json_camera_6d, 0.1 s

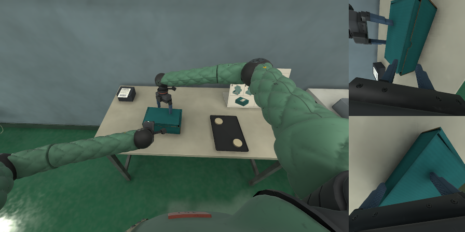R -69 -50 953, 4 82 57, 71 38 -59, 110. L -127 71 797, 6 -13 99, -5 99 13, 44. Base. Head -12 48. Camera 1552, 0 -66 -75
{"right": {"position": [-0.069, -0.050, 0.953], "rotation": [0.706, -0.429, 0.564, 0.708, 0.383, -0.594], "gripper": 0.110}, "left": {"position": [-0.127, 0.071, 0.797], "rotation": [0.997, 0.052, -0.049, -0.045, 0.990, 0.134], "gripper": 0.044}, "base": [0.000, 0.000, 0.000], "head": [-0.211, 0.838]}

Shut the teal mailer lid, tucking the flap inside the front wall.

{"right": {"position": [-0.068, -0.044, 0.956], "rotation": [0.702, -0.431, 0.567, 0.712, 0.440, -0.547], "gripper": 0.110}, "left": {"position": [-0.128, 0.072, 0.790], "rotation": [0.998, 0.052, -0.048, -0.045, 0.990, 0.134], "gripper": 0.044}, "base": [0.000, 0.000, 0.000], "head": [-0.211, 0.838]}
